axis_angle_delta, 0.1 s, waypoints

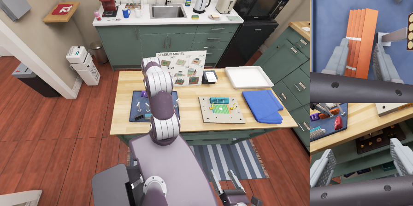R 252 -89 193, 29 87 -39, 90 -38 -19, 94. L 221 523 40, 42 -27 -86, -52 -86 2, 42. Base. Head 67 60. Camera -50 47 854, 20 47 -86, 92 -38 1

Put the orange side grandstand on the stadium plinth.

right position: 0.1 -0.1 0.0; rotation: -0.51 0.85 -0.11 0.3
left position: 0.0 0.0 0.0; rotation: 0.00 -0.96 0.27 0.7; gripper: 0.2
base: 0.0 0.0 0.0
head: -0.1 0.0
